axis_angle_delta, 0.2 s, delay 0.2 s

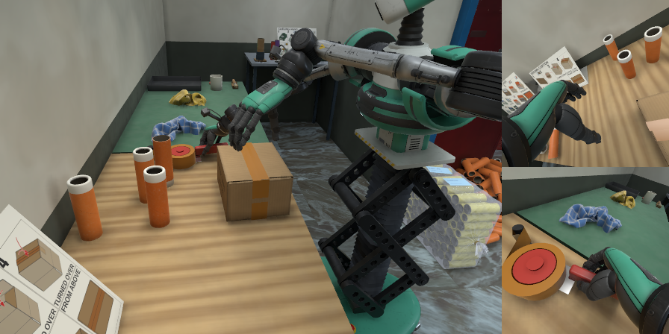R 599 -297 32, 39 8 -92, 21 -98 0, 16, tips 17 34 123, 21 65 125, 4 65 125, -13 60 122, -29 62 110. L 500 223 303, 0 0 -100, -96 -28 0, 88, tips 15 5 124, 21 -98 126, 4 -98 125, -13 -99 122, -28 -99 105. Base. Camera 638 908 599, -16 -87 -47, -99 17 4

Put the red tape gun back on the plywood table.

right position: -0.1 -0.1 -0.3; rotation: -0.27 0.95 -0.16 1.2; gripper: 0.1; thumb: 0.4 3.2 -1.6; index: -0.1 -2.0 -0.7; middle: 0.0 -1.0 -0.4; ring: 0.1 -0.9 -0.4; little: 0.3 -0.3 -0.1
left position: 0.1 0.0 0.0; gripper: 8.8; thumb: 0.0 0.0 0.0; index: 0.0 0.1 0.0; middle: 0.0 -0.1 0.0; ring: 0.0 -0.1 0.0; little: 0.0 0.0 0.0
base: 0.0 0.0 0.0
